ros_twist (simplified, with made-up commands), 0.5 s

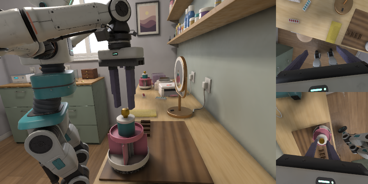R 318 -508 214, 0 -1 -100, -68 73 -1, 40. L 440 -12 291, 0 0 -100, 0 -100 0, 128. Base. Camera 228 -921 361, 30 92 -25, 94 -33 -5

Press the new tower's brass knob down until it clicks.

right_twist: {linear: {x: 0.000, y: 0.000, z: 0.001}, angular: {x: 0.00, y: 0.00, z: 0.00}}
right_gripper: {position: 0.000}
left_twist: {linear: {x: 0.000, y: 0.000, z: 0.000}, angular: {x: 0.00, y: 0.00, z: 0.00}}
left_gripper: {position: 0.128}
cmd_vel: {linear: {x: 0.000, y: 0.000}, angular: {z: 0.000}}
